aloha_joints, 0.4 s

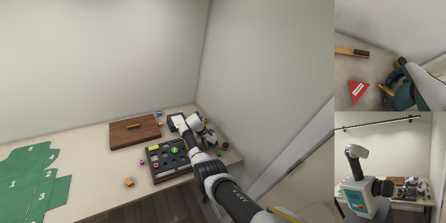R joints 41 6 40 -31 -93 109, 521 -393 15, 0 1 -100, -36 -93 -1, 28, tips 14 25 125, 24 68 125, 6 68 125, -10 40 66, -21 38 59. Torso joints 442. Base. Camera 76 -25 706, 75 -19 -63, -25 -97 0
[0.710, 0.098, 0.704, -0.535, -1.617, 1.897, 0.29, 0.014, 0.025, 0.125, 0.024, 0.068, 0.125, 0.006, 0.068, 0.125, -0.010, 0.040, 0.066, -0.021, 0.038, 0.059, 0.442, 0.000, 0.000, 0.000]

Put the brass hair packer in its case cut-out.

[0.710, 0.097, 0.704, -0.535, -1.618, 1.897, 0.11, 0.015, 0.035, 0.125, 0.024, 0.060, 0.125, 0.006, 0.059, 0.125, -0.010, 0.040, 0.066, -0.021, 0.038, 0.059, 0.442, 0.000, 0.000, 0.000]
